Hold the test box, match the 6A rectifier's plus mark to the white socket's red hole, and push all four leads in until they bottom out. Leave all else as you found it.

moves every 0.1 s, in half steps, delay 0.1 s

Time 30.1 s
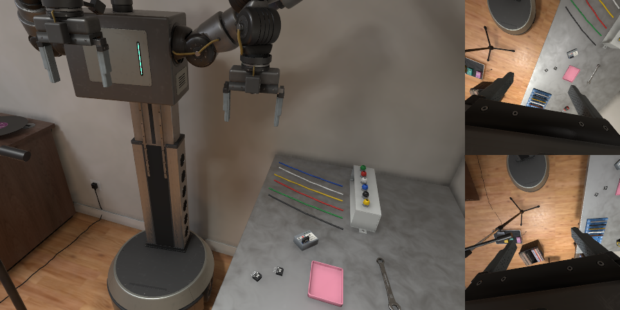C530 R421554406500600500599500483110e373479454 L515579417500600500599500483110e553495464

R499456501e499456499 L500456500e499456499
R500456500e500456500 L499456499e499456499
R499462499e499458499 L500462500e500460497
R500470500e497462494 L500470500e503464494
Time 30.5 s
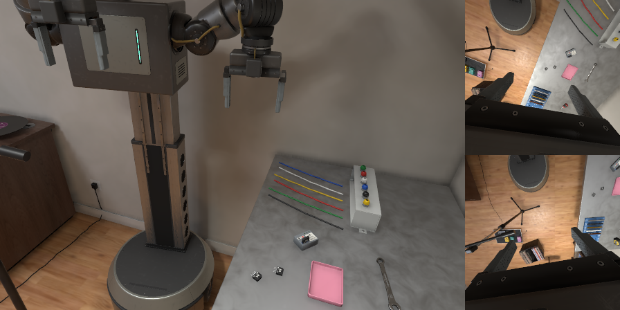C530 R421545406500600500599500483110e373470454 L515570417500600500599500483110e553486464

R500480500e497474494 L499480501e503476497
R500488500e499486499
L500496500
hold
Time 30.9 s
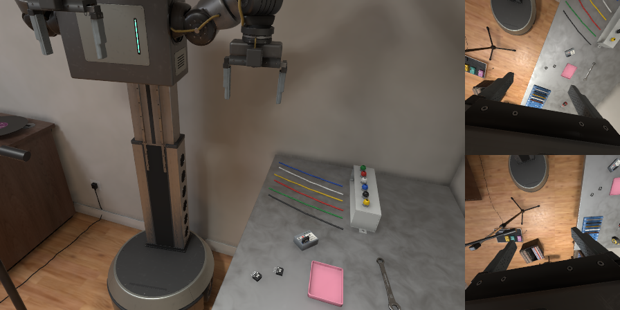C530 R421540406500600500599500483110e372464453 L515565417500600500599500483110e553481463

hold
hold
R499500501
L501500499
L508504494497502503500
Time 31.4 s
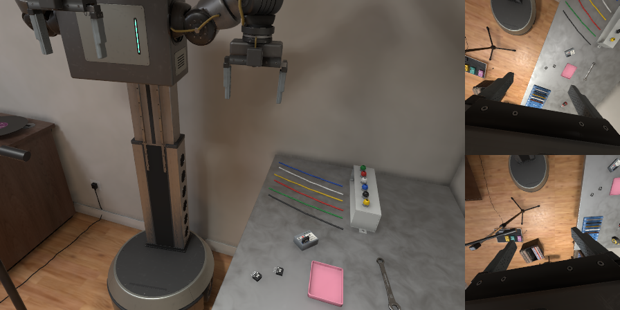C530 R421540406500600500599500483110e373464453 L515565417500600500599500483110e553480464

L518510487494506506500
L530516481493508507500e524526518
L539522477490512507500e527532521
L549530473487514507500e536544527
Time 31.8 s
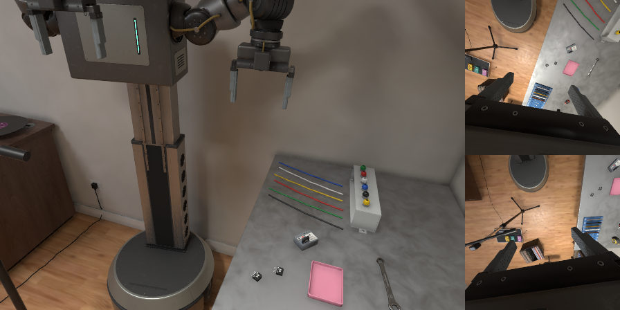C530 R421540406500600500599500483110e372464453 L519568414496600497598503479110e557484465

L556542471486518509500e541560526
L563556470485520507500e543572525
L565570471484524504500
L565586471484528502500
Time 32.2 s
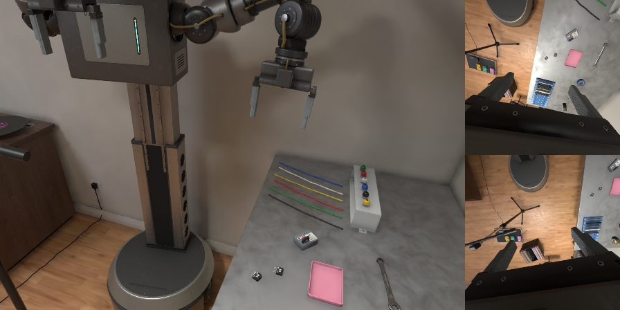C530 R421540406500600500599500483110e372464453 L531577408489599488594506466110e564496471

L562604474486534500500e534604511
L555618478487538496500e525612500
L545630483491542492500e517614489
L531638486494548489500e510614479
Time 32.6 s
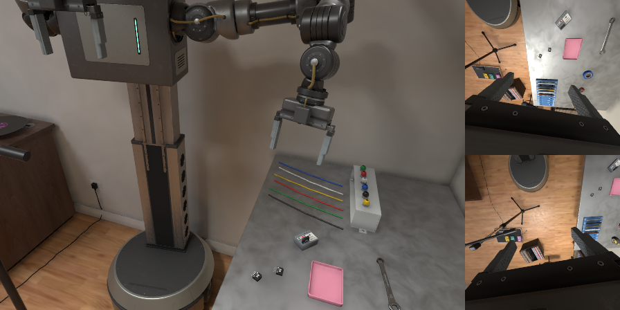C530 R421540406500600500599500483110e372464453 L544602403485597482580501441110e572522472

L517646486497554486500
L500644486498558484500e490606462
L490640490501560482500e480596452
L481626487501564479500e473586448
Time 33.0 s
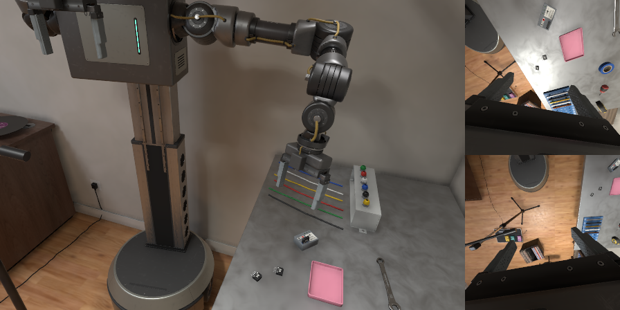C530 R421540406500600500599500483110e372464453 L546628401487598486555496417110e571539467

L477618489503566477500e467578445
L474604486504566479500e464566445
L474588483504562479500e461556442
L477570483504558479500e461544445
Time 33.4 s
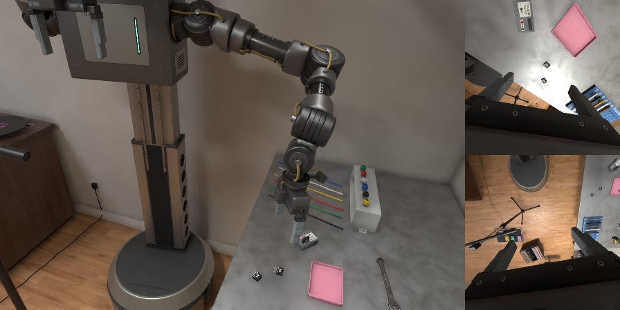C530 R421540406500600500599500483110e372464453 L541651398496600493512493401110e565555456

L480556483505552480500e463534449
L486542483505546483500e467526459
L489532486504538484500e471520466
L493520490503528489500e479512473
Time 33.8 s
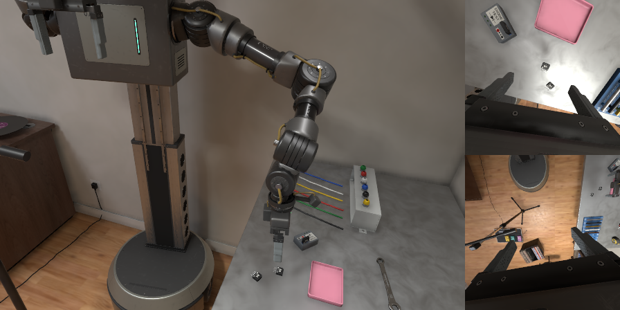C530 R421540406500600500599500483110e373464453 L538662394507600496476498403110e557563446

L496512493501516493500
hold
hold
hold
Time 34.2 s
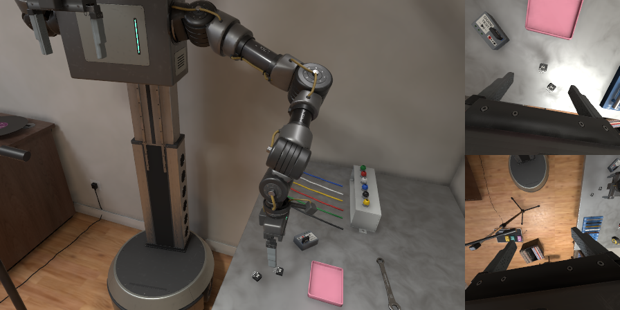C530 R421540406500600500599500483110e372464453 L537664393511599496466500406110e554564442

hold
R504506504504512496495 L501516499500500500469
R509516508508524489485e474508483 L503534497500500500460
R516528513513540481500e452522464 L504554499501500499460
R520534514517550477490 L504562496499500499460
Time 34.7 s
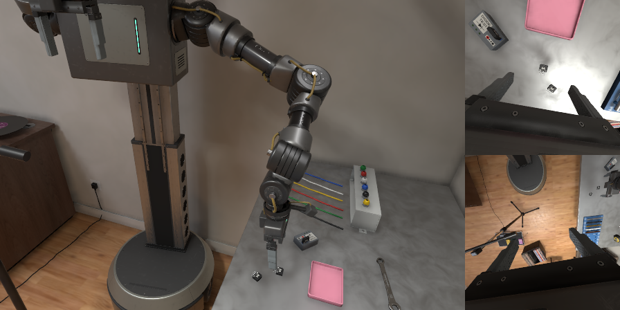C530 R422542407503600503597498475095e370465451 L538667393511599496466500406107e553566442

R523538517520556474500 L503560497499502499460
R523538517520558474490 L503548497499502499460
R524536518517558474500 L503534500500500500500
R526536517517558474490 L501524501
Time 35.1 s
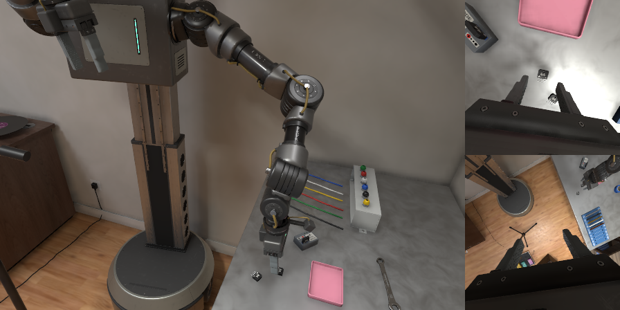C530 R427549410522597510580488441075e357474440 L538679392512599496465500406049e549573440

R526534517518558473500
R524536515520558474490 L499504501
R523536514520558474500
R524536512520556474490 L500500500
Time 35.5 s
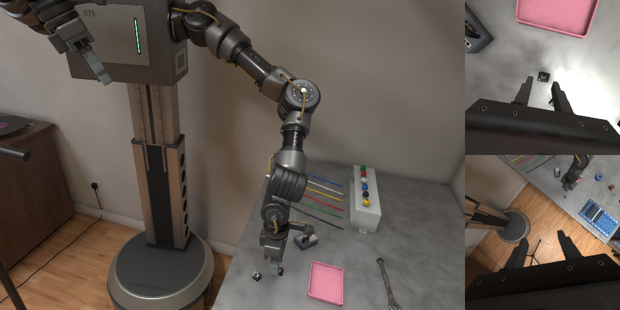C530 R433557414544589508543487411055e340493429 L539682392512599496466500406038e548575440

R524536512518558473500
R524534512518558473491
R523534511518558473500
R521534510520556474490
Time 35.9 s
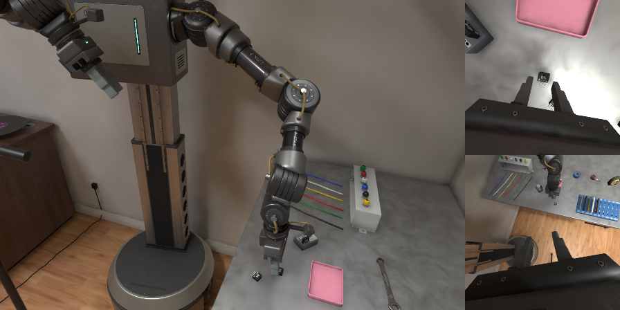C530 R437564416559580499507493400035e334504426 L539682392512599496466500406038e548575440

R520536508518556476500
R520536508518556476495e503548489
R517528508514546480500
R510520507510534484500
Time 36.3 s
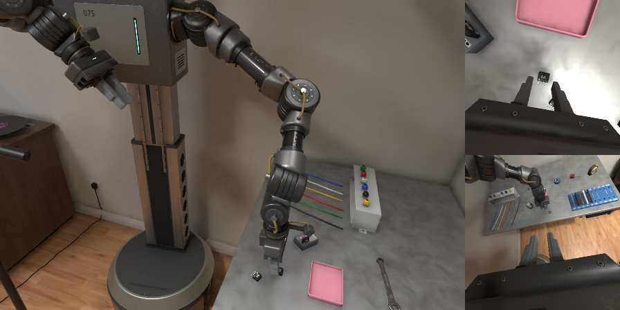C530 R442572417570569481464511407020e333518422 L539682392512599496466500406038e548574440

R504512504506518491500
hold
hold
R499498499500500500500
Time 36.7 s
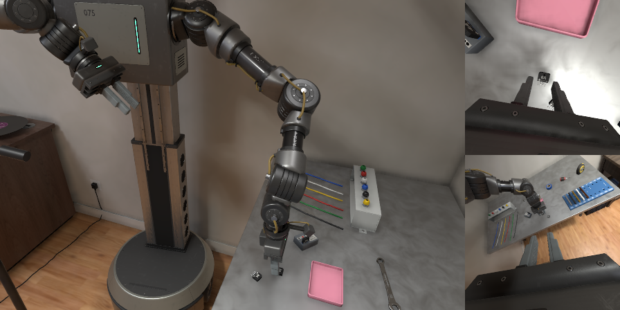C530 R443574418571566475454516413020e333520422 L539682392511599496466500406038e548574440

R500498500
hold
L500502500
L500506500
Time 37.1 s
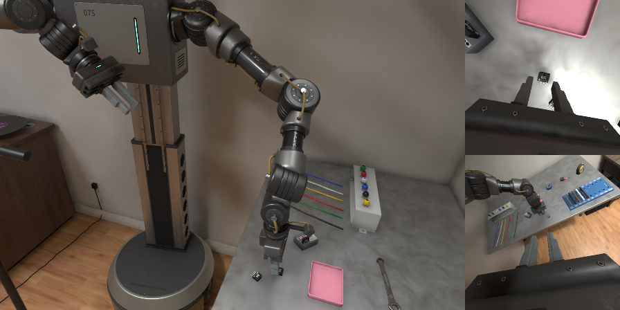C530 R443574418571566475454516413020e333520422 L539682392512599496466500406038e548574440

L500510500
L500512500
L500510500
L500508500
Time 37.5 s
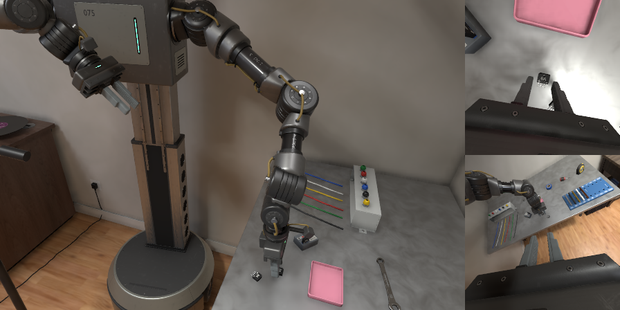C530 R443574418571566475454516413020e333520422 L539684392511599496466500406038e547576440

L500504500
L500504500
hold
L499504501
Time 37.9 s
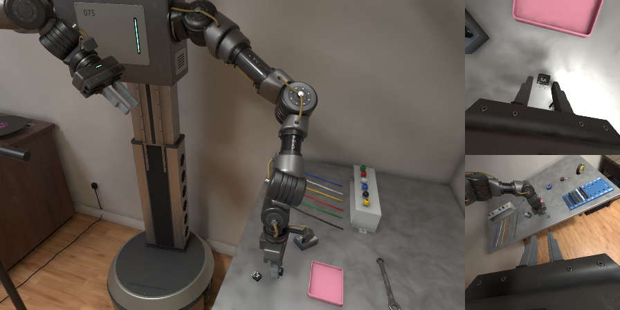C530 R443574418571566475454516413020e333520422 L539686392512599496466500406038e546576439

hold
L500504500
hold
L500500500
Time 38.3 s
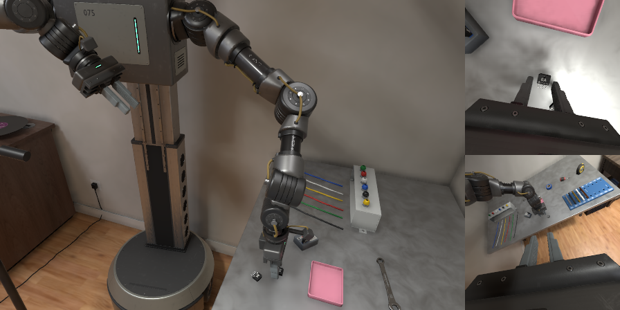C530 R443574418571566475454516413020e333520422 L539686392511599496466500406038e546577439

hold
hold
hold
hold
hold
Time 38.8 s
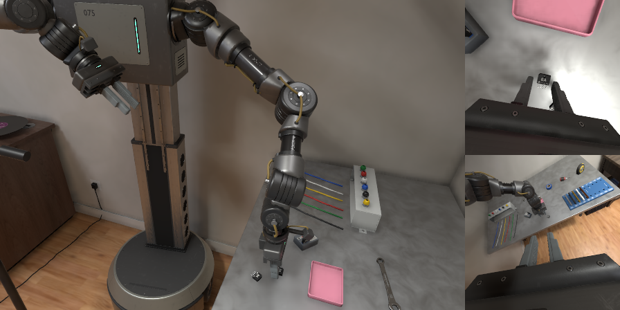C530 R443574418571566475454516413020e333520422 L539686392511599496466500406038e546577440

L500500500500500500478
hold
hold
L500500500
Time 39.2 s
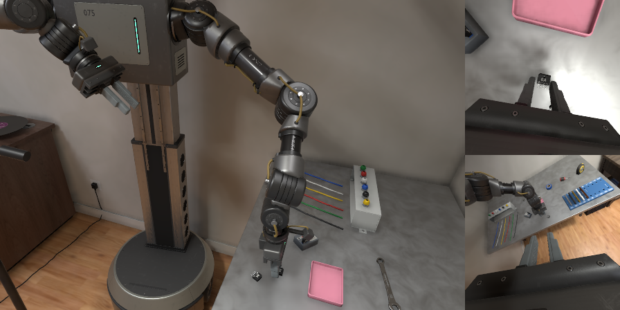C530 R443574418571566475454516413020e333520422 L539686392511599496466500406022e546577440

hold
hold
R500502500501502499500 L500496500
R503506503511510494500 L500488500
R506512506521520487500 L500470500499502499500
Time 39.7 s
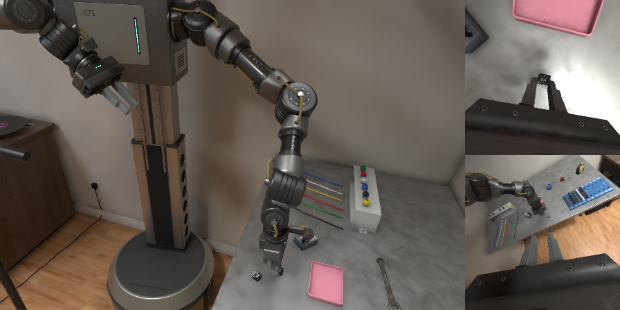C530 R443574418571566475453517413020e333520422 L539685392511599496466500406022e546577440

R511520508531532480500 L496442501
R514526511541538476500 L492424503493506496500
R516528513545542474500 L476428507479514490500
R514528511544544473500 L459442513464524485500
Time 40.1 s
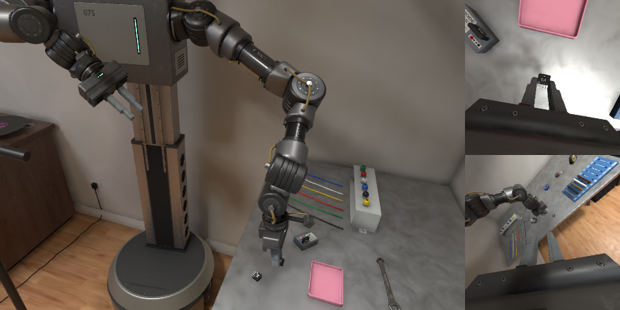C530 R445578420574562474440543433020e334528421 L538674392514599492463497407022e551571442

R513528513544544473500 L445452516455532481500
R513526513542540474500 L444460518453532479500
R511520508535532478500 L451468516460526483500
R509516506527526484500 L461474512467522488500
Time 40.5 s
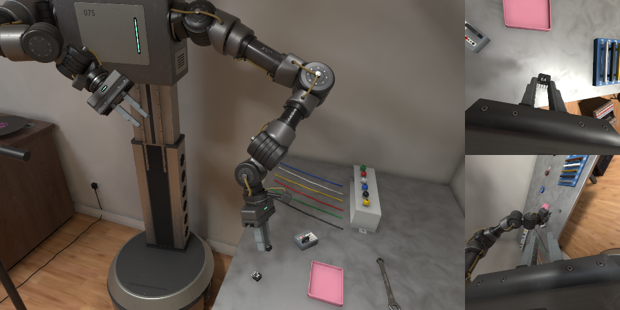C530 R448584422577557470436570469020e335541421 L527664395521589460443478421022e559566451

R506516503522522486500 L466478509472520489500e513510538
R507516504521522487500e507524501 L468480510474518489500
R506514506520520488500 L470480510474516489500
R506510506517518489500 L472478509476516490500
